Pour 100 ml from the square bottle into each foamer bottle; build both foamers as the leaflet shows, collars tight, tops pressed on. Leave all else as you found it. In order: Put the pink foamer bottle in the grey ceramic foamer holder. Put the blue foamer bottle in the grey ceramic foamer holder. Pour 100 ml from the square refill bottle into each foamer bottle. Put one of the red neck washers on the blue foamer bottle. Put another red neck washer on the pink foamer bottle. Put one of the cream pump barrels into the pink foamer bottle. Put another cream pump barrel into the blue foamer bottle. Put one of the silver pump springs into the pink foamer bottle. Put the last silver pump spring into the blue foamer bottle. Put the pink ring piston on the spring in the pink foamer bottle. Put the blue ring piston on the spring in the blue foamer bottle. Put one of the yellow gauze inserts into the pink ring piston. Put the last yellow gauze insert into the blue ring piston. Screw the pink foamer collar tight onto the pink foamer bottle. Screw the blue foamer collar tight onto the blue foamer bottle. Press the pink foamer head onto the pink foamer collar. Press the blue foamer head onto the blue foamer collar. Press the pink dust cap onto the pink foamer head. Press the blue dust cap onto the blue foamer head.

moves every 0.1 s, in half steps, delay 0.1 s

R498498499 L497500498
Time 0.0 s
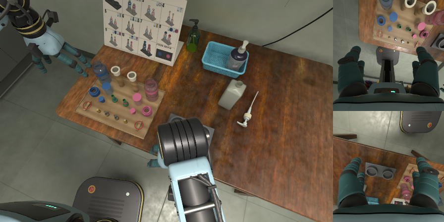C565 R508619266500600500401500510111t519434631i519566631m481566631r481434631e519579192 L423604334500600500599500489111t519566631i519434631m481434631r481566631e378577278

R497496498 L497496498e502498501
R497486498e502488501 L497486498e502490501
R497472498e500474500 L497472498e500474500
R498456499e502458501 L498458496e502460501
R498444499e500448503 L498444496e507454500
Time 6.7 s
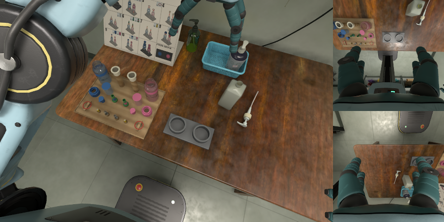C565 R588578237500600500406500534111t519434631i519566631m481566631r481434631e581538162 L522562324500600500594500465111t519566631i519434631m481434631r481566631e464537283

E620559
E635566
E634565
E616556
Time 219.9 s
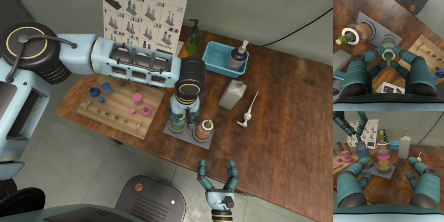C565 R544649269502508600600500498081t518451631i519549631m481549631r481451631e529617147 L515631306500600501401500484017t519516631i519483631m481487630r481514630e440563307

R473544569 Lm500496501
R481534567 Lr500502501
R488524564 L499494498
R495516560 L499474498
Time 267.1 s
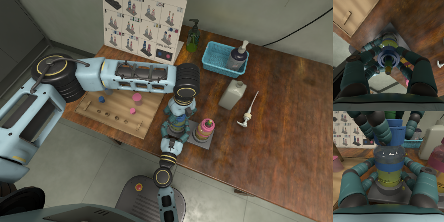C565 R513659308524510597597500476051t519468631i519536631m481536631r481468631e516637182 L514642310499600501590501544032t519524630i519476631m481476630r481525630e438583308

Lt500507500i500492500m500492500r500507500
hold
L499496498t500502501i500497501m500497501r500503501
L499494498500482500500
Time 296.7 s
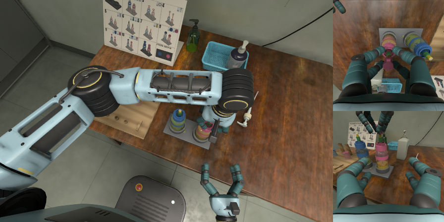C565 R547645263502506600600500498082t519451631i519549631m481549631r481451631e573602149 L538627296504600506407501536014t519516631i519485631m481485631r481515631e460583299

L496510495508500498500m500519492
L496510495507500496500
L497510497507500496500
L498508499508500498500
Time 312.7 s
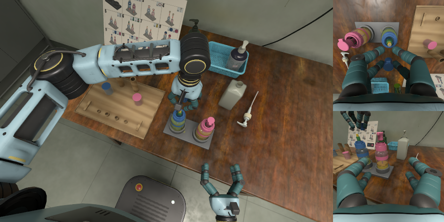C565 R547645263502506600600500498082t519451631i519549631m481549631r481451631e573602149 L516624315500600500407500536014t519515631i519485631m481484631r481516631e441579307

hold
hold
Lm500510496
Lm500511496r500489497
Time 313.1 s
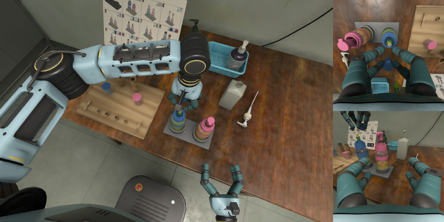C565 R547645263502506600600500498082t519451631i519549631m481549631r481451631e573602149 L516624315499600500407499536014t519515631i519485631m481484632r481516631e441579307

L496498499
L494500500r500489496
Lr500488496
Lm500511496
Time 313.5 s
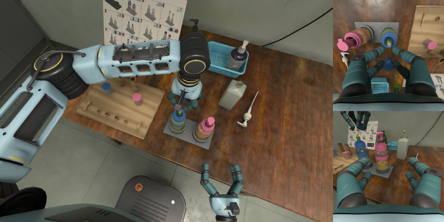C565 R547645263502506600600500498082t519451631i519549631m481549631r481451631e573602149 L516624315500600500407500536014t519515631i519485631m481484631r481516632e440579308

hold
L498498499r500488495
hold
L497498497m500512496
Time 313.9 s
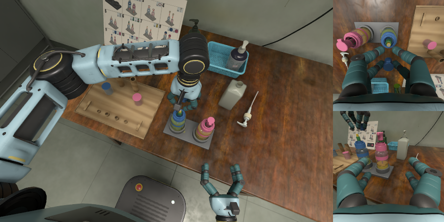C565 R547645263502506600600500498082t519451631i519549631m481549631r481451631e573602149 L516624315499600500407500536014t519515631i519485631m481484631r481516632e440579308

L496500493502500499500r500487495
L492502488m500512495
L492504486
L492502486502500499500m500513495
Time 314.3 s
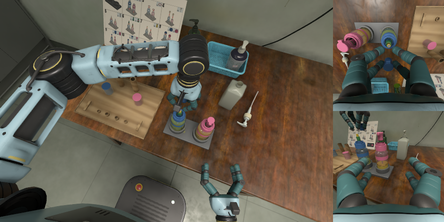C565 R547645263502506600600500498082t519451631i519549631m481549631r481451631e573602149 L515624314500600501407499536014t519515631i519485631m481484631r481516631e440579308

L492502486504500499500
L492502486
L492502486
L493502485502500499500r500486495
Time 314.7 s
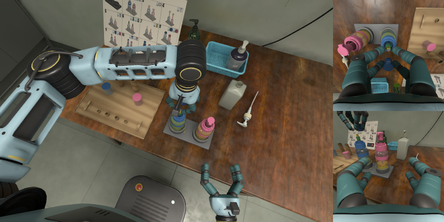C565 R547645263502506600600500498082t519451631i519549631m481549631r481451631e573602149 L514625311500600503407499536014t519515631i519485631m481484631r481516631e438580308

L493502485m500514495
L493504485504500499500
L492504486
L492502486
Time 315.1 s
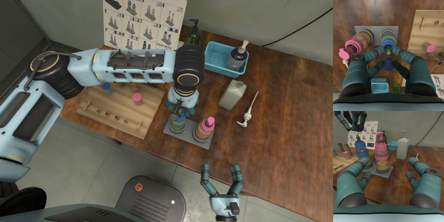C565 R547645263502506600600500498082t519451631i519549631m481549631r481451631e573602149 L514626309501600505407499536014t519515631i519485631m481484631r481516631e437580308

L492502486501500498500r500486494
L492502486
L493504485504500499500r500485494
L493506485504500499500m500515494
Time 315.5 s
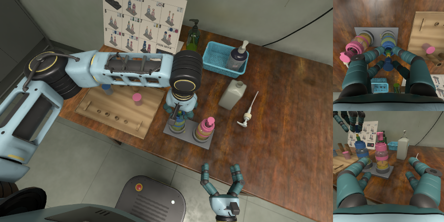C565 R547645263502506600600500498082t519451631i519549631m481549631r481451631e573602149 L513626307502600505407500536014t519515631i519485631m481484631r481516631e436581308

L494508487506500498500
L495508491507500496500
L494510495508500498500
L495510497508500498500m500516494
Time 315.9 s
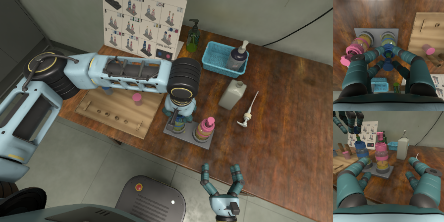C565 R547645263502506600600500498082t519451631i519549631m481549631r481451631e573602149 L512628305503600509407499536014t519515631i519485631m481484631r481516631e435581308

L497510497508500498500
L497510497507500496500r500485494
L497510497505500496500
L498506499
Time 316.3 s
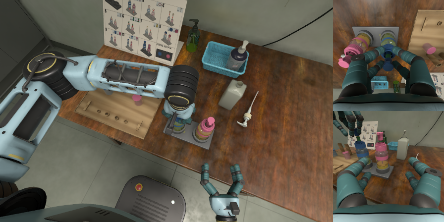C565 R547645263502506600600500498082t519451631i519549631m481549631r481451631e573602149 L512630305504599513407499536014t519515631i519485631m481484631r481516631e434582308

L498502501m500517494
L499498502496500501500e506490500
L501498504489500505500r500484494e508490500
L501496504481500508500m500517493
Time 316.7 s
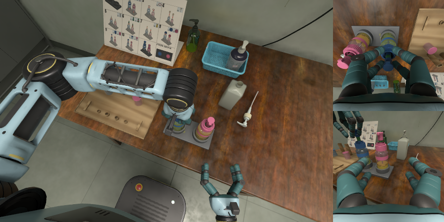C565 R547645263502506600600500498082t519451631i519549631m481549631r481451631e573602149 L512630305504599513407499536014t519515631i519485631m481484632r481516631e434581308

L501496504478500509500
L499498502481500508500
L499502502487500504500m500517493
L498506501
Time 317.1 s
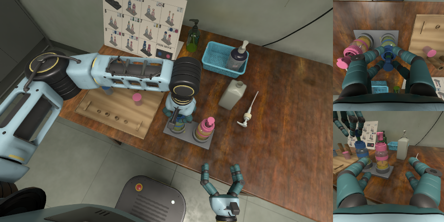C565 R547645263502506600600500498082t519451631i519549631m481549631r481451631e573601149 L512630306499600501407499536014t519515631i519485631m481484631r481516631e437582308

L498508499496500501500m500517493
L496510499r500483494
L498500501500500500500m500517493
hold
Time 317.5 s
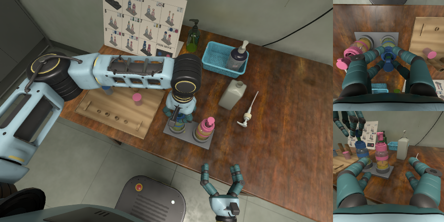C565 R547645263502506600600500498082t519451631i519549631m481549631r481451631e573602149 L512630306499600499407499536014t519515631i519485631m481485631r481516631e437582308

L498498501
Lr500482493
hold
hold
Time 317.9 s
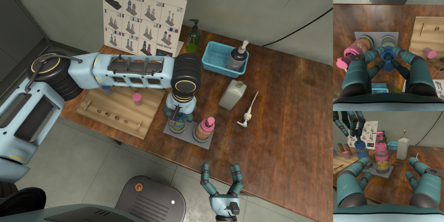C565 R547645263502506600600500498082t519451631i519549631m481549631r481451631e573601149 L512630306499600499407499536014t519515631i519485631m481485631r481516631e437582308

L498500499502500499500
L495498497510500497500
L494498494520500492500
L493498492524500491500r500481492
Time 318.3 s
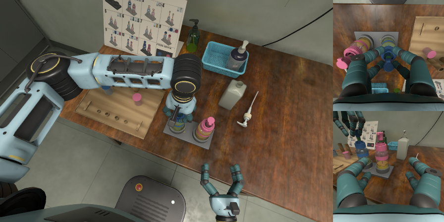C565 R547645263502506600600500498082t519451631i519549631m481549631r481451631e573601149 L512630306500600502407499536014t519515631i519485631m481485631r481516631e436582308

L493500492522500491500
L496502493
L497504497
L498504501
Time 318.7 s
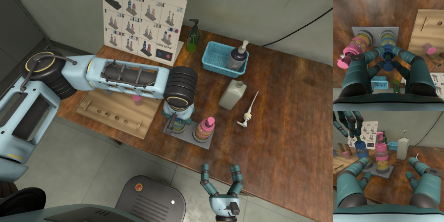C565 R547645263502506600600500498082t519451631i519549631m481549631r481451631e573601149 L512630305504599514407499536014t519515631i519485631m481485631r481516631e434581309

L499502502
L499500502494500502500r500480492
L499498502487500506500
L501496504480500508500
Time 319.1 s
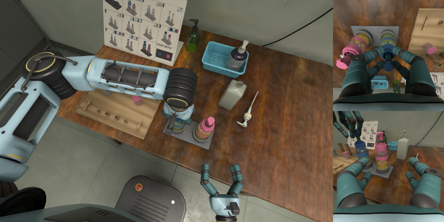C565 R547645263502506600600500498082t519451631i519549631m481549631r481451631e573601149 L512630305504599513407499536014t519515631i519485631m481485631r481516631e434581308

L501496504478500509500r500480491
L501498502481500506500
L498502501489500503500
L498506499494500502500
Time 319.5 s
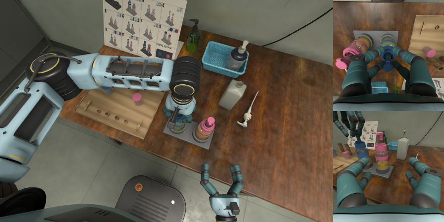C565 R547645263502506600600500498082t519451631i519549631m481549631r481451631e573601149 L512630306499600500407499536014t519515631i519485631m481485631r481515631e437582308

L498508499
L498510499498500501500
L498510501
L498500501500500500500m500518492
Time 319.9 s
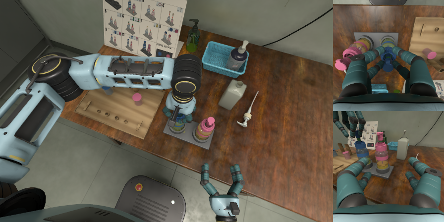C565 R547645263502506600600500498082t519451631i519549631m481549631r481451631e573601149 L512631306499600499407499536014t519515631i519485631m481484631r481515631e437583308

hold
hold
Lm500519492
Lr500481492
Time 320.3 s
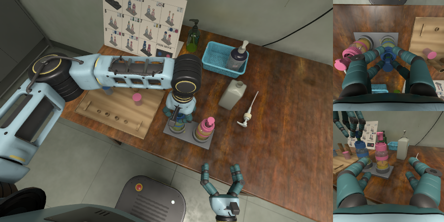C565 R547645263502506600600500498082t519451631i519549631m481549631r481451631e573601149 L512631306498600499407499536014t519515631i519485631m481484631r481515631e437583308

hold
Lt500503500i500497500m500517493r500484493
Lt500508500i500492500m500510494r500490494
Lm500509494r500492494
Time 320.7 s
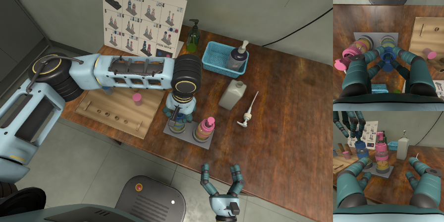C565 R547645263502506600600500498082t519451631i519549631m481549631r481451631e573601149 L512631306498600499407499536016t519517631i519484631m481484631r481515631e437583308

Lm500508495r500493495
L498498499m500507496r500494496
Lm500506497r500495497
Lm500504498r500496498
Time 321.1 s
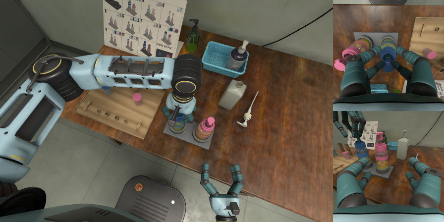C565 R547645263502506600600500498082t519451631i519549631m481549631r481451631e573601149 L512631306498600499407499536029t519523631i519477631m481484629r481516629e437583308

L498488499m500503498r500497499
L498474499501500498500m500502499r500498500
L498462499m500501500r500499500
L498458499503500497500m500500501r500500501
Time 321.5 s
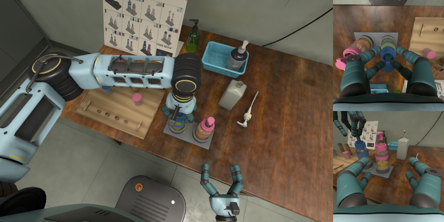C565 R547645263502506600600500498082t519451631i519549631m481549631r481451631e573601149 L512629306499600499407499536029t519523631i519477631m481483629r481517629e437581308

L497468497m500499501r500501501
Lm500498501r500502501
L498492499m500498501r500503501
Lt500498500i500502500m500501501r500499501
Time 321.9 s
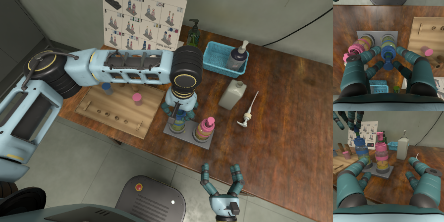C565 R547645263502506600600500498082t519451631i519549631m481549631r481451631e573601149 L512624306500600500407500536029t519523631i519477631m481481630r481519630e436580308

Lt500490500i500510500m500503501r500497501
Li500510500
Lt500495500i500505500m500504500r500495500
Lm500501500r500499500
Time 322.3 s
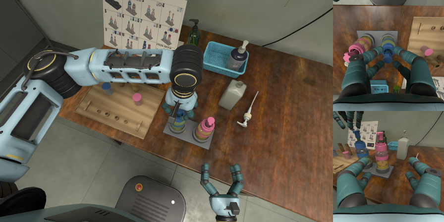C565 R547645263502506600600500498082t519451631i519549631m481549631r481451631e573601149 L512624306500600500407500536013t519514631i519485631m481483631r481517631e437580308

Lt500495498i500508497m500508497r500492497
Lt500499500i500502500m500501500r500498500
Lt500494497i500510496m500510496r500490496
Lt500489496i500516493m500516493r500484493
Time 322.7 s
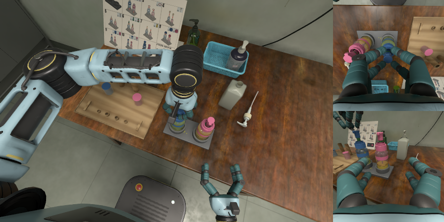C565 R547645263502506600600500498082t519451631i519549631m481549631r481451631e573601149 L512624306500600500407500536007t519512630i519489630m481487630r481512630e437580308

Lt500501501i500499501m500498501r500501501
Li500493503m500494503r500506503
hold
hold
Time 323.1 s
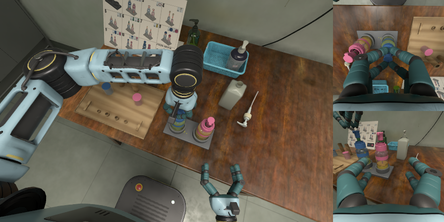C565 R547645263502506600600500498082t519451631i519549631m481549631r481451631e573601149 L512624306500600500407500536005t519511631i519490630m481489630r481510630e437580308

L498500499m500499501
L498504499
L498508499
L498510499
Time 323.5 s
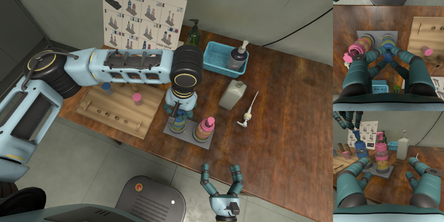C565 R547645263502506600600500498082t519451631i519549631m481549631r481451631e573601149 L512624306500600500407500536008t519512631i519488631m481487631r481512631e436580308

L498510499
L498512499
L498512499
L496514499
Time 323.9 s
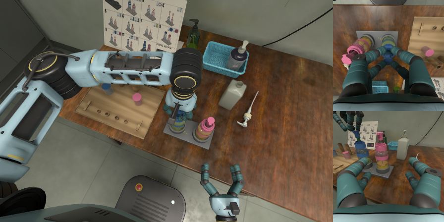C565 R547645263502506600600500498082t519451631i519549631m481549631r481451631e573601149 L512626306500600500407500536008t519512631i519488631m481488631r481512631e436581308

L496516501
L496518501r500501501
L498520501
L498520499
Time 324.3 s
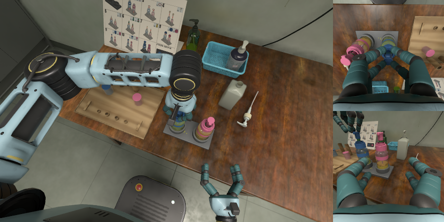C565 R547645263502506600600500498082t519451631i519549631m481549631r481451631e573602149 L512627306500600501407500536008t519512631i519488631m481488631r481512630e436581308

L498500499500500500500
L496498501498500501500
hold
Lr500501501
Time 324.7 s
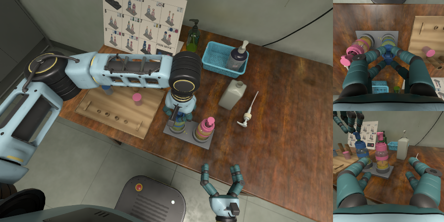C565 R547645263502506600600500498082t519451631i519549631m481549631r481451631e573602149 L512627306501600501407500536008t519512631i519488631m481488631r481512631e436581308

hold
Lm500499501
hold
L498498499
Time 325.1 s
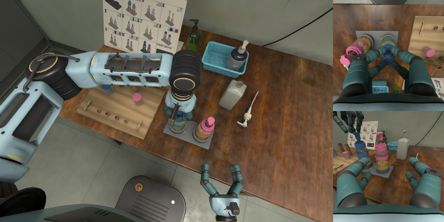C565 R547645263502506600600500498082t519451631i519549631m481549631r481451631e573601149 L512627306500600500407500536008t519512631i519488631m481488631r481512631e436581308

L496480499
L492458502t500503500i500497500m500496500r500505500
L471458521r500504500
L446478542t500504500i500496500m500496499r500504499
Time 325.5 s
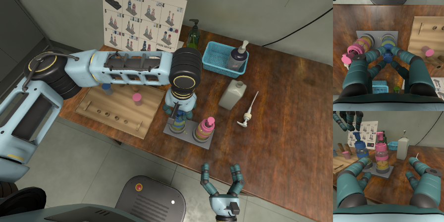C565 R547645264502506600600500498082t519451631i519549631m481549631r481451631e573601149 L512623306500600500407500536011t519514631i519486631m481486632r481515632e435579308

L421514562t500505500i500495500m500496500r500504500
L408542570498500501500t500505500i500495500m500496500
L405560573t500506500i500494500m500495500r500505500
L406566570m500495500
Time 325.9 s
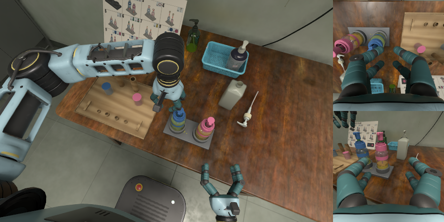C565 R547645263502506600600500498082t519451631i519549631m481549631r481451631e573601149 L499626316501600500407501536022t519519631i519481631m481481631r481519631e422582309

L407568572501500502500t500505500i500494500m500494500r500506500e424516490
L407566572t500504500r500505500
L407566572t500506500i500493500m500494500r500507500
L408566570t500504500i500496500r500504500
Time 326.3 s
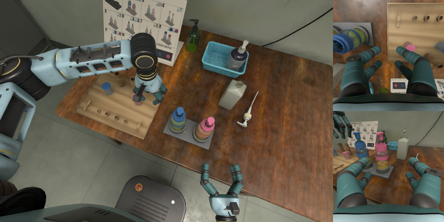C565 R547645263502506600600500498082t519451631i519549631m481549631r481451631e573601149 L483637329500600499407500536033t519525631i519475631m481475631r481525631e409585307

L418568560t500505500i500495500m500494500r500505500
L432570550r500504500
L455566532i500497500
L476558518
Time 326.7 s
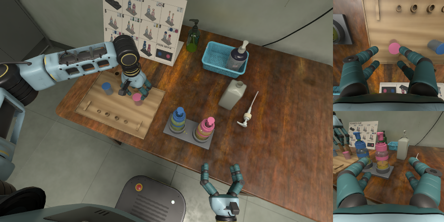C565 R547645263502507600600500498082t519451631i519549631m481549631r481451631e573601149 L470649339500600499407500536044t519530631i519470631m481470631r481530631e402589304

L491538505
L498520499
hold
hold
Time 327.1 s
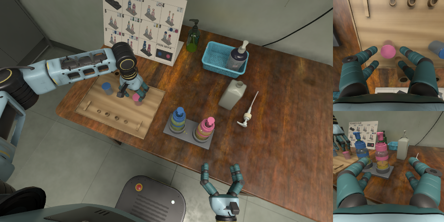C565 R547645264502507600600500498082t519451631i519549631m481549631r481451631e573601149 L468656341500600499407500536045t519531631i519469631m481469631r481531631e402591304

hold
hold
hold
hold
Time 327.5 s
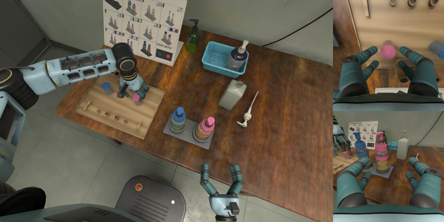C565 R547645263502507600600500498082t519451631i519549631m481549631r481451631e573601149 L468656341500600499407500536045t519531631i519469631m481469631r481531631e402591304

hold
L502498499
hold
hold
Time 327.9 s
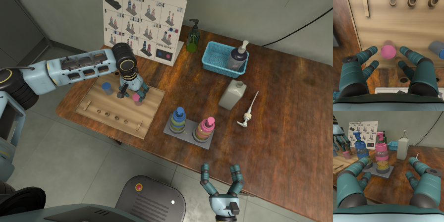C565 R547645263502506600600500498082t519451631i519549631m481549631r481451631e573601149 L468656341500600499407500536045t519531631i519469631m481469631r481531631e402591304

L499500498
hold
hold
L499512498t500498500i500503500m500503500r500496500
